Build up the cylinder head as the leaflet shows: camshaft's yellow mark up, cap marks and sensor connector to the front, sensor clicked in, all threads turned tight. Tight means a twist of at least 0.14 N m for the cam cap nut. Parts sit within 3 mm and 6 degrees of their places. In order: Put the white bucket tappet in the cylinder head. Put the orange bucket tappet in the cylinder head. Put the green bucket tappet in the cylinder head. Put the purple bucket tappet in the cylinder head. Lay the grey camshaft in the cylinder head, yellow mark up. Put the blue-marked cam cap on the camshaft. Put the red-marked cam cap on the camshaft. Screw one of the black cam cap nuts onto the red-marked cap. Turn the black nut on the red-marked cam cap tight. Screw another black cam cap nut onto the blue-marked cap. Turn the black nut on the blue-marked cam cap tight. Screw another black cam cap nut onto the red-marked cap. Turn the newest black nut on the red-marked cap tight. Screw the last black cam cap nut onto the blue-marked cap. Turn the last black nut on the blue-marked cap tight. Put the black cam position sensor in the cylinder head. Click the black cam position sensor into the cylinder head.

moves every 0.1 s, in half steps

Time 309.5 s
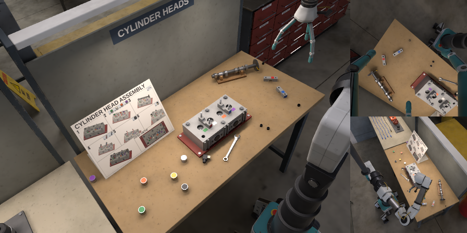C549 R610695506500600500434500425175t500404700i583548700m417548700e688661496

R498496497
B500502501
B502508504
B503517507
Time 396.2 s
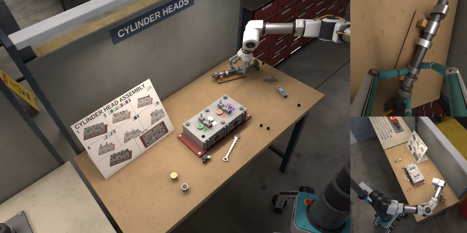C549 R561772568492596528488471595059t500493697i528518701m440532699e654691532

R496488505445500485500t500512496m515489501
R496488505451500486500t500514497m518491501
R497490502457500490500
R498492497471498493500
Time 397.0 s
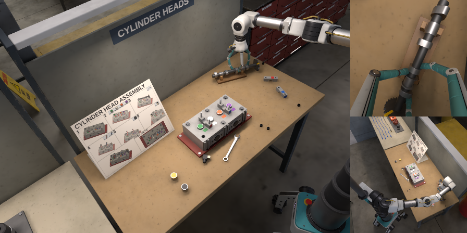C549 R561772568502600492487509599059t500496698i528520701m440535699e635688526

Rt500485501i511506500m494504501
Rt500487501i518510500
Rt500486501i519511500m493505501
Rt500490501i510505499m491505500
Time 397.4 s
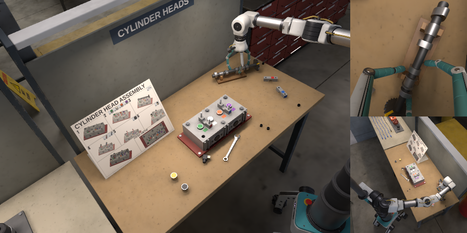C549 R560771567502600492487509599085t500483699i544529701m434539700e635688526

Rt500497501i498497499
Rt500502501i495494499
Ri495495499m498500499
Rt500503500
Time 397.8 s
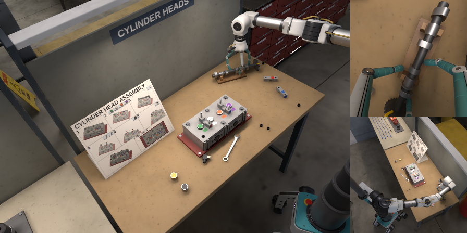C549 R560771568502600492487509599089t500481700i542525700m427543700e635688526

hold
Ri500499500
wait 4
R504494495
hold
hold
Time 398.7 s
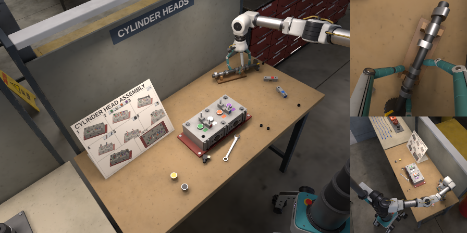C549 R560771567502600492487508599087t500482700i541523699m426543699e635688526

hold
R503498494516502505500
R506500490533502509500
R508502486552502514500
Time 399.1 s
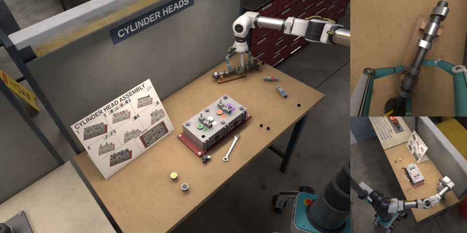C549 R560772568500600500487500599087t500482700i541523699m426543699e641689528

R508504482558500518500
R507508480564500519500
R507510480566500520500
R506510483566500520500
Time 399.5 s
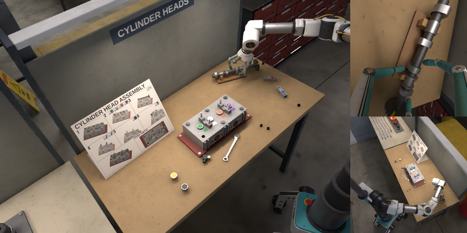C549 R561773568490592537490462592087t500482700i541523700m426543699e656690532

R505512485566500520500e528524496
R503510489559500519500
R501510490551500517500
R502504495534500511500
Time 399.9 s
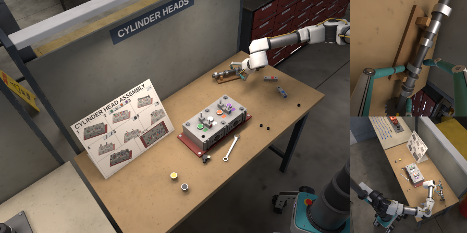C549 R561774568481571567496431572087t500482700i541523700m426543699e660694531

R502500495
hold
R501496497
hold
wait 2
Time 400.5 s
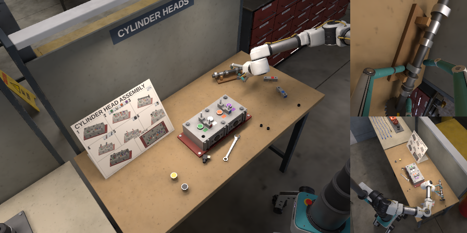C549 R561774569479566572497426567087t500482700i541523700m426543699e660695531

R499496498
hold
hold
hold
Rt500514499i490494500m509495500
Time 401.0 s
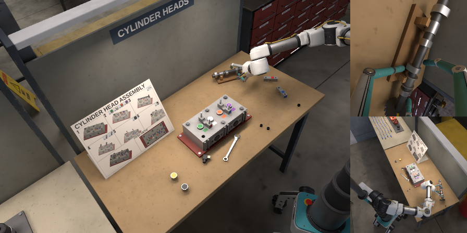C549 R561774569479566572497426567086t500483700i540523700m427542699e660695531

Rt500515498i484491500m512493501
Rt500512498i485491500m512493501
Rt500509498i484490499m510494500
Rt500512497i484488498
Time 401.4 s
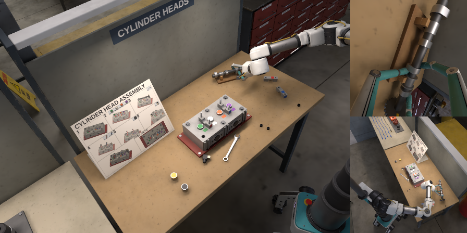C549 R561774569479566572497426567060t500495699i529519701m440535700e660695531

Rt500515495m508494499
Rt500517493m511492499
Rt500519491m513490500
R502496499t500519491m515488501
R502496499502502499500
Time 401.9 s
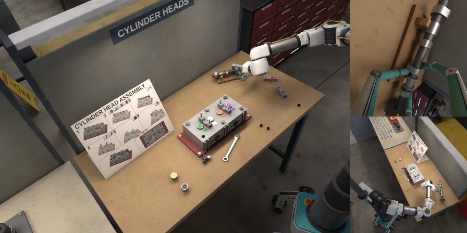C549 R561774569479566572497426567058t500497698i529520702m441535699e660695531

hold
hold
hold
R503492501489500497500
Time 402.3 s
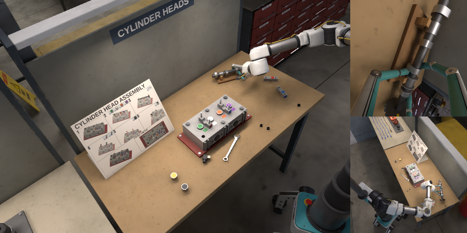C549 R561774569480566572497426567058t500497698i529520702m442535699e659696531

R501488502478500494500
R502486503466502492500
R500484504459502489500
R501484506455502489500
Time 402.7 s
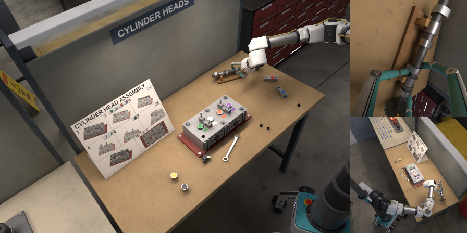C549 R561774568483578560494438578058t500497698i529519702m442535699e659693532

R499484507454500487500
R499484507452500488500
R499484507454500487500
R498486508457500490500
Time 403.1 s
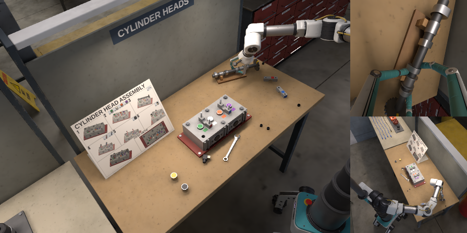C549 R561773568490593537490463592058t500497698i529519702m442535699e656690532

R499486507463500491500
R500488504476500495500
hold
hold
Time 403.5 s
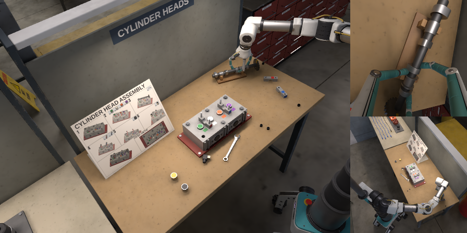C549 R561772568495598521488479597058t500496698i529519702m442535699e652690531

hold
Rt500487501i512507500m490506500
Rt500489500i518510500m489507500
Rt500490499i519511500m486508499
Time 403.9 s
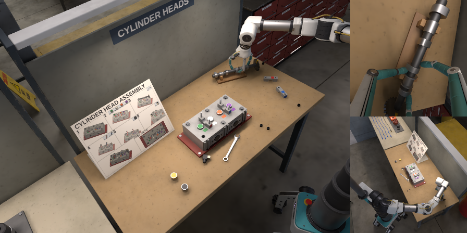C549 R561772569494598521489479597076t500488699i538524702m435539699e652690531

Rt500488499i507504499m490506499
Rt500493501i496498500m496502500
Rt500499502i493496500m500500501
Rt500504501i495496499
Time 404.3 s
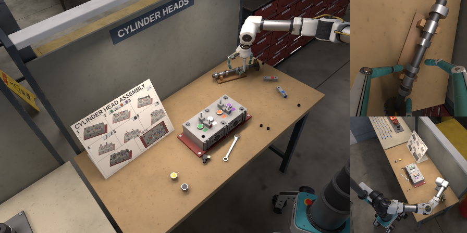C549 R561772569494598521489479597091t500479699i542526702m426544699e652690531

hold
Rm500499500
Ri501500499
Rm499500500
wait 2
R502502496505500502500
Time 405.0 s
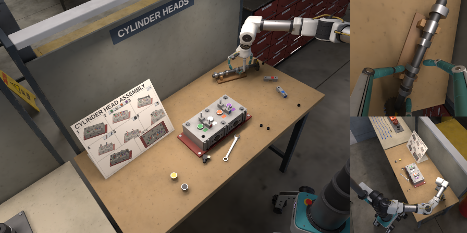C549 R561772568494598521489479597088t500482699i541524700m426543699e652690531

R503508494514500504500
R503512494519500505500
R503510494520500507500
hold
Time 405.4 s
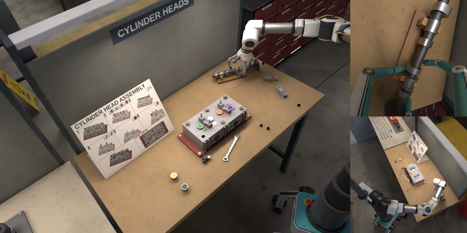C549 R561774569491595531489469594088t500482699i541524700m426543699e655690532

R502500496506500503500
hold
hold
hold
Rt500516498i484490500m513492502
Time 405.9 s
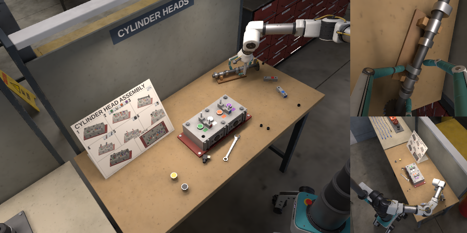C549 R561774569490594532490467594088t500482699i541524700m426543699e656690532

hold
Rt500516497i484491500m512493501
Rt500516496i487492499m509495499
Rt500518494i484490498m508496499
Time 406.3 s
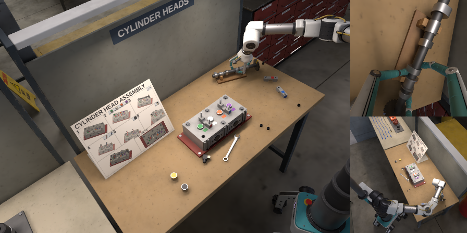C549 R561774569490594532490467594057t500498698i528517701m441535701e656690532

Rt500520492m508494499
R503496498502500499500t500522489m511491499
hold
Rt500521489m510491500
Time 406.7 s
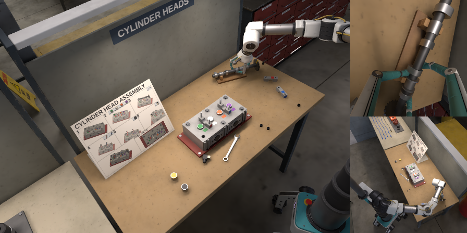C549 R561775568490594532489467594056t500502697i527518702m441536699e656691532

hold
hold
R503486501
R503480501
R503466501
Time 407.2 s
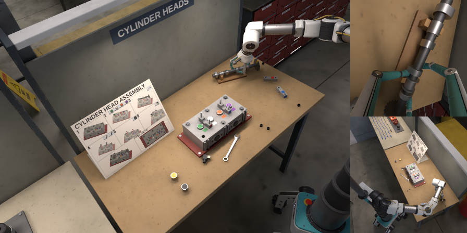C549 R561775569491594532489467594056t500502696i527519702m441536699e656691532

R501452497
R500442496
R500434491
R501444493
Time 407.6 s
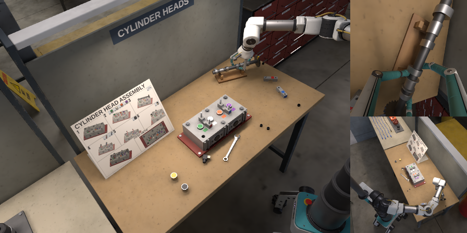C549 R561767569491594532489467594056t500502697i527519702m441536699e656688533

R501456493
R502472495
R502482495
hold
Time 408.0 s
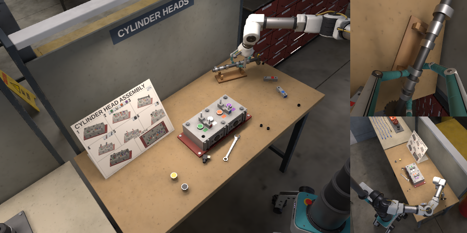C549 R561765569491594532489467594057t500502697i527519702m441536699e656687533

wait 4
R503486494502500503500
hold
R503486494
hold
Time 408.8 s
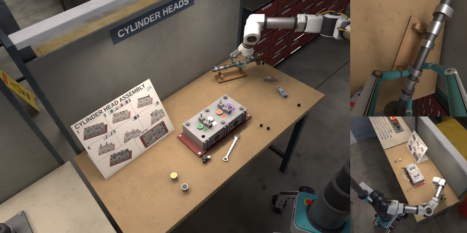C549 R561764569491594532490467594056t500502697i527519702m441536699e657687533

hold
R499484487
R497480479500498500500
R490474462498496501500
R483468445498492501500
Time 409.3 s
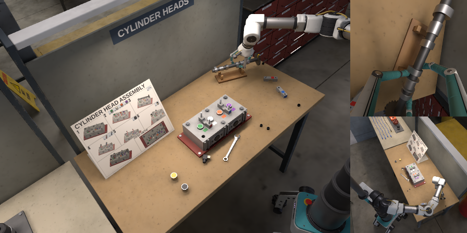C549 R560763566491594532489467594057t500502697i527519702m441536699e656686533

R474460423497490502500
R470454407496488500500
R464448392496486500500
R462446384496486500500
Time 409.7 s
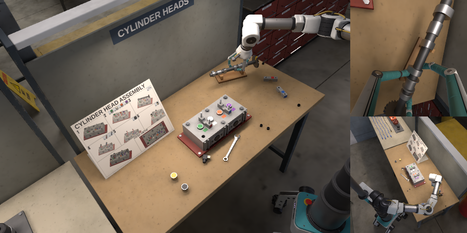C549 R555758552489595529482470594057t500502697i527519702m441536699e653686532

R462444381496486500500
R462442381495486498500
R462444381495484498500
R461444382495484498500
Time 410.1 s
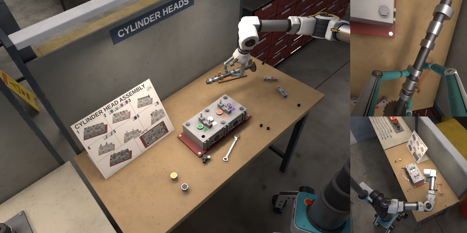C549 R548750532488596525474473593057t500502696i527519702m441536699e644686530

R460444380495484498500e440508475
R461444382496484500500e436504472
R460446380496484500500e434502469
R460450380495484498500e433496467
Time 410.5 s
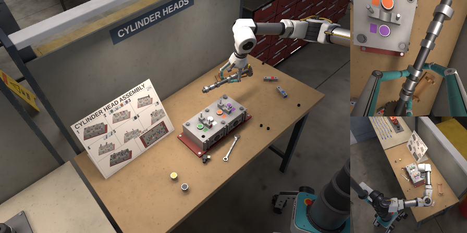C549 R540743511487597520464476590057t500502696i527519702m441536699e633687525

R459460379495484498500e430498462
R460476378495484498500e431502456
R462494384495484498500e438508455
R466508391495486498500e444512454
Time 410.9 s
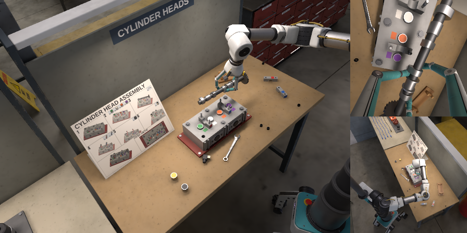C549 R533740490487598516455480587057t500502696i527519702m441536699e620687517

R471518408497488499500e453516458
R477522428498490501500e468516468
R486518451498492501500e481514479
R494510469e490510487
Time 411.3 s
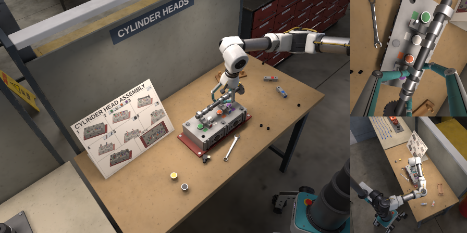C549 R528745477488598513449483584057t500502696i527519702m441536699e613690511

R497498483e497504495
R501492490
hold
hold
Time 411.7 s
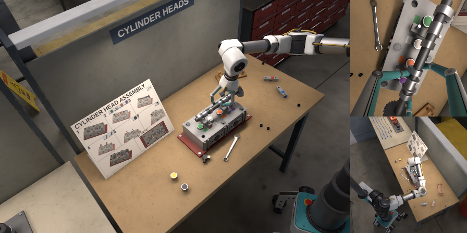C549 R527746475488598512449483584057t500502696i527519702m440536699e613691510

hold
R503494498
R505500497
R506510499
R506516499502498503500
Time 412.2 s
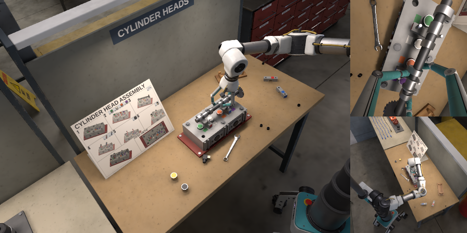C549 R527748475488598512449483584057t500502696i527519702m440536699e613691510

R506518499
R505516497
R502512496
R502512496
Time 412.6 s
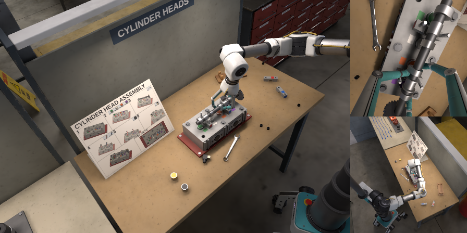C549 R528753476487598513448482584057t500502696i527519702m440536699e614693510

R502512496
R504512495
R502508496
R502504496
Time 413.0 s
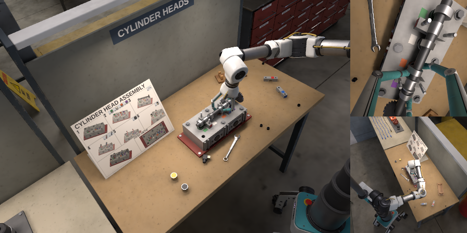C549 R528757476487598513448482584057t500502696i527519702m440536699e615695510

R502498496
Rt500502499
Rt500502499
Rt500503498
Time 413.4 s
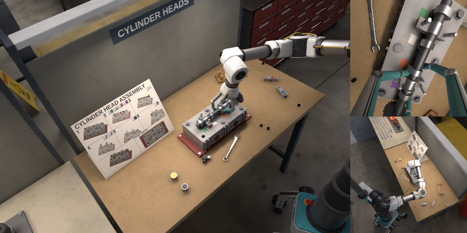C549 R528757476486598513448482584055t500501696i527518702m440535698e615695510

Rt500506497
Rt500489502i513508500m490506500
Rt500485502i518511500m489507499
Rt500484503i519511500m486508498
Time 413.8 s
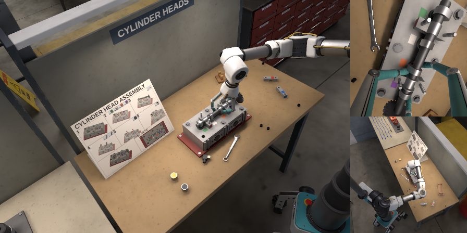C549 R528757476486598513448482584074t500491698i537524703m433539699e615695510

R502508496499500498500t500483502m490505499
Rt500490502i499498499m496502501
R502506499t500499501i495495498m500500502
Rt500505500i495495498
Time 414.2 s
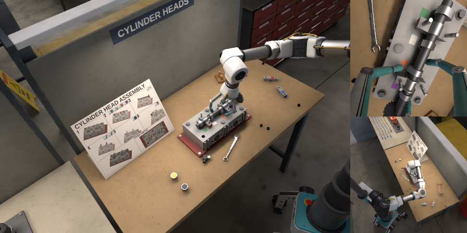C549 R528758475487598512448483584093t500478700i543526701m425543699e615695510

Rt500508500m502499501
Rt500509499
Rt500505500
Rt500499500
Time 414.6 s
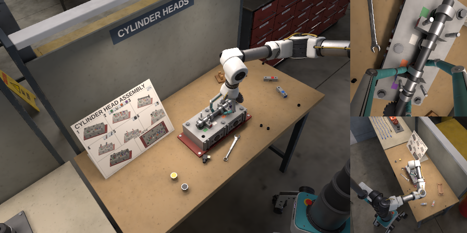C549 R528758476487598512448483584083t500489699i540524700m426542699e615696510

Rt500492501
Rt500486501
Rt500483502
R502498496t500484502
